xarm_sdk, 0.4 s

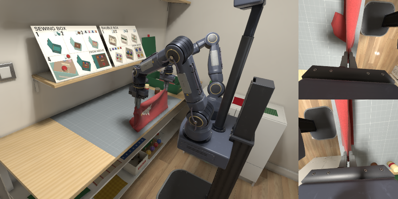R 422 -169 172, -1 0 -100, 100 -3 -1, 6. L 430 208 173, 0 1 -100, -100 3 0, 4. Base. Camera -66 980 684, 43 -79 -45, -85 -52 9
right.set_servo_cartesian([422.0, -169.1, 172.2, -179.7, 0.2, 88.3])
right.set_gripper_position(45)
left.set_servo_cartesian([430.0, 208.4, 173.2, -179.9, 0.5, -91.5])
left.set_gripper_position(31)
base.move(0.0, 0.0, 0.0)

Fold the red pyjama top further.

right.set_servo_cartesian([405.5, -168.7, 181.2, -179.6, 0.2, 88.8])
right.set_gripper_position(56)
left.set_servo_cartesian([412.8, 209.4, 181.3, -179.9, 0.5, -91.0])
left.set_gripper_position(9)
